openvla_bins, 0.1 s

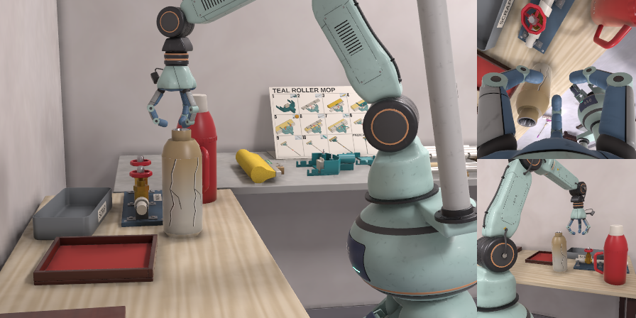R -151 -81 1578, 0 98 19, 98 -4 21, 45, tips 0 -31 133, 26 15 133, -26 15 133. Base. Camera 1227, 0 -98 -18

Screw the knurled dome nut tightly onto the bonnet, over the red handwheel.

132 127 126 128 128 128 80 128 128 128 128 128 128 128 128 128 128 128 128
